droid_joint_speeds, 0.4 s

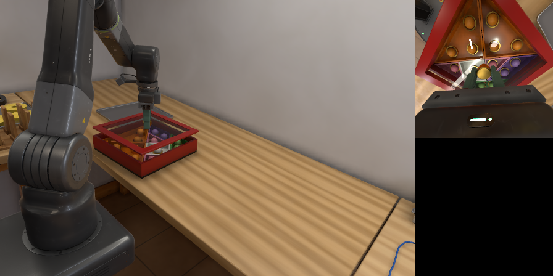R joints -38 33 95 0 52 79, 450 220 110, 0 -1 -100, 65 76 -1, 31. Torso joints 485. Base. Camera -120 -568 538, 67 59 -44, 69 -72 9

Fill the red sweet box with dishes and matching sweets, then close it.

[-0.02, 0.02, 0.01, 0.00, -0.03, 0.02, 1.00, 0.000, 0.000, 0.000, 0.000]
